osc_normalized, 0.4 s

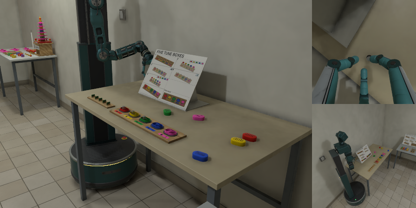R 262 312 59, 32 4 -95, -88 -35 -31, 33, tips 0 -24 153, 22 13 153, -22 13 153. Base. Camera 1972 -348 495, -88 36 -32, 37 93 0

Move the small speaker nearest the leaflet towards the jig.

[0.059, -0.052, -0.001, 0.001, 0.002, -0.044, 0.56, 0.000, 0.000, 0.000, 0.000, 0.000, 0.000, 0.000, 0.000, 0.000, 0.000, 0.000, 0.058]
